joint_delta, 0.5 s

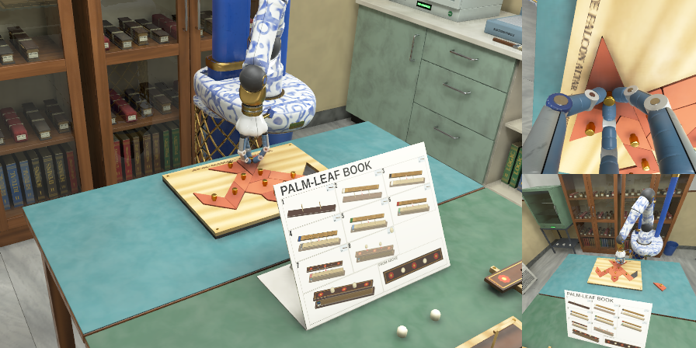R joints 18 29 -23 123 21 33 -47, 360 -225 43, -1 2 -100, 99 -16 -2, 8, tips 0 -12 146, 11 7 146, -10 6 145. Torso joints 535. Base. Camera 1627 -1029 849, -72 48 -50, 53 85 4

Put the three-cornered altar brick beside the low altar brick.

R508498507507508488490492t499513494i483490488m516491490 B500500500
